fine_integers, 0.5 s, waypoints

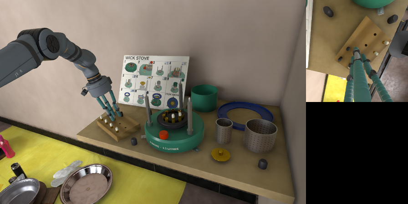R 703 165 60, 12 -20 -97, -50 -86 11, 28. Base. Camera 119 -401 523, 77 45 -46, 45 -89 -11
70299,16508,6043,28679,-7645,2575,2777,0,0,0

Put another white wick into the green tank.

70292,16491,6044,28681,-7642,2573,779,5,-48,-3
